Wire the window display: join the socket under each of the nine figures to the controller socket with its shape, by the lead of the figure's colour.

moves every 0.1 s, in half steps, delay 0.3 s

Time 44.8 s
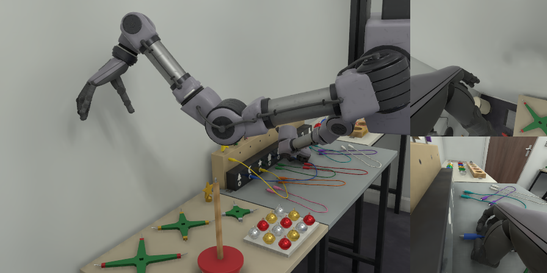C519 R589701715483589542594502534005t516532607i522561610m505544574r489540566l473538560e611625622 L430576523502599490598499518096t515512623i526395624m505394625r484394622l460398603e506579496

R504508498499500498500t499498501i500498499
Rt500501500i500497498m500500499r500500499l500500499
Rt500505499i499494496m500500497r500500497l500500497
R503506497t500507499i499492496
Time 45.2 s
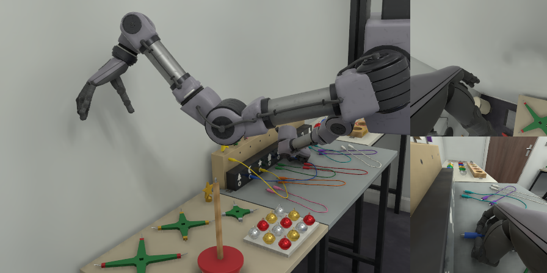C519 R589701716482589542594502534000t516534607i522555610m505544574r489540566l473538560e610625622 L430576523502599490598499518096t515512623i526395624m505394625r484394622l460398603e506579496

R505500496t501510497i499490494m500500497r500500497
R507490495t501510497m500500497r500500497l500500498
R505472491497500499500t501510497i499491495m500500497l500500498
R501454487495498498500t501506498i499494497m500500497r500500497l500500498
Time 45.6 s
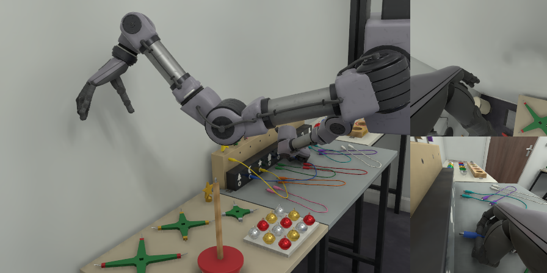C519 R588701716483589542594502534000t516536606i521552608m505544571r489540563l473538557e610625622 L430576523502599490598500518096t515512623i526395624m505394625r484394622l460398603e506579496

R498442470492498497500t502505499m500500497r500501497l500500498
R492438456490498496500t502507498i499493496m500500497l500501498
R470438443490496496500t502508497i499491495m500500497r500501498l500501498
R446438442488496496500t502510496i499490494m500500497r500501498l500501498
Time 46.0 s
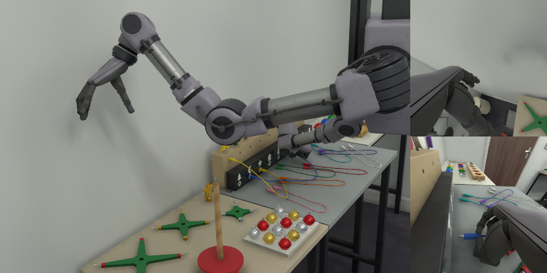C519 R589695713484590540594502535000t514537607i521552609m505544568r489540559l473538555e617626622 L430576523502599490598499518096t515512623i526395624m505394625r484394622l460398603e506579496

R427444444488498496500t503511495i499489493m500501498
R422448448488498496500i499489493r500501499l500501499
R422454452490498496500m500501499r500501499l500501499
R427460461490496496500l500501499
